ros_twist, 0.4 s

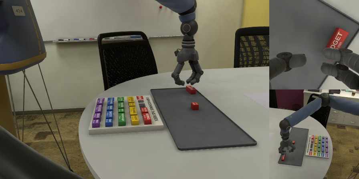R 901 -24 58, -1 1 -100, 87 50 0, 26, tips 0 -25 158, 15 24 160, -15 23 160. Base. Camera 691 -1073 359, -4 96 -29, 100 3 -3

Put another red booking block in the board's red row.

twist: {linear: {x: 0.072, y: 0.090, z: -0.023}, angular: {x: 0.00, y: 0.00, z: -0.79}}
gripper: {position: 0.026}
thumb: {thumb_x: 0.000, thumb_y: 0.000, thumb_z: 0.000}
index: {index_x: 0.000, index_y: 0.000, index_z: 0.000}
middle: {middle_x: 0.000, middle_y: 0.000, middle_z: 0.000}
cmd_vel: {linear: {x: 0.000, y: 0.000}, angular: {z: 0.000}}
